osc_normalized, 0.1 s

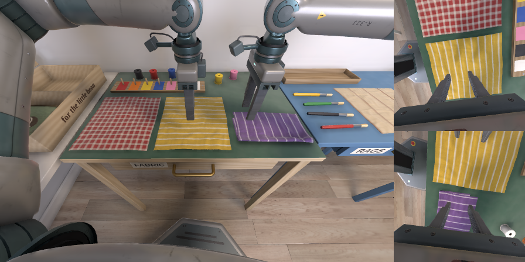R 514 -117 876, 0 0 -100, 99 13 0, 54. L 490 74 877, 0 -1 -100, 99 13 0, 54. Base. Camera 132 9 1193, 64 8 -76, 12 -99 0

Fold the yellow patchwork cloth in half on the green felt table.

[0.023, 0.123, -0.004, 0.000, 0.000, 0.000, 0.15, 0.030, 0.123, -0.010, 0.000, 0.000, 0.000, 0.15, 0.000, 0.000, 0.000]
